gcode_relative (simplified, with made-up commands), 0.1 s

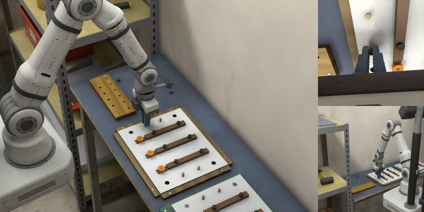R 470 -49 42, 0 0 -100, -8 -100 0, 6. Base. Camera -238 -1203 1344, 41 62 -67, 84 -55 0

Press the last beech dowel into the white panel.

G91 G1 X0.2 Y-0.1 Z-0.9 A0.0 B0.0 C0.0 S0.4
